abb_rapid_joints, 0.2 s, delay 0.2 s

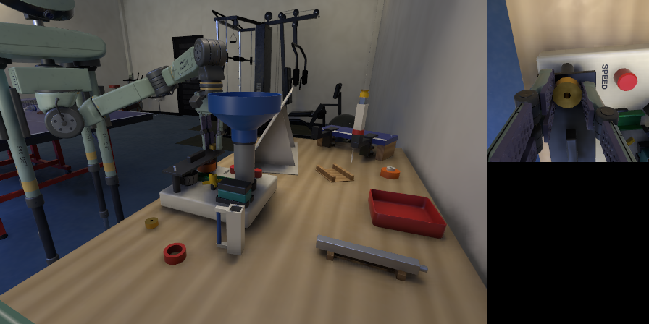R joints -71 111 82 81 71 100 62, 720 257 124, 0 0 -100, 97 26 0, 25. Torso joints 545. Base. Camera 1266 -189 313, -65 68 -34, 72 69 0
MoveAbsJ [-70.8,110.6,82.3,80.9,70.5,100.2,61.8], vmax, fine, tool0;
g_MoveTo 25.4;
Set_torso [544.5];
Set_base [0.0,0.0,0.0];

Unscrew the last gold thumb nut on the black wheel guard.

MoveAbsJ [-71.1,112.4,84.2,81.1,68.6,98.5,39.7], vmax, fine, tool0;
g_MoveTo 16.4;
